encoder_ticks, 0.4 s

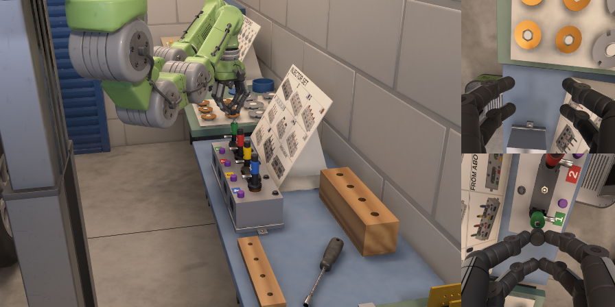R joints -59 39 38 37 117 151 -19, 379 293 204, 0 0 -100, -97 -26 0, 13, tips 19 -15 146, 18 14 146, -18 7 144, -18 -7 144. L joints 50 7 73 38 105 165 -120, 389 567 198, 0 0 -100, 100 9 0, 55, tips 18 36 147, 18 -36 146, -18 -36 147, -18 37 146. Torso joints 713. Base. Camera 131 -1096 682, 16 90 -41, 98 -18 -2
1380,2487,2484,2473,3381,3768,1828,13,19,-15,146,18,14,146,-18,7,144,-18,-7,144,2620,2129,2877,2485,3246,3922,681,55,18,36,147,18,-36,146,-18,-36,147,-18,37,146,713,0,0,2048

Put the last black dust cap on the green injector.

1387,2460,2492,2491,3385,3764,1825,0,19,-8,144,18,5,143,-18,4,143,-18,-5,143,2620,2129,2877,2485,3246,3922,681,55,18,36,146,18,-36,146,-18,-36,147,-18,36,147,713,0,0,2048
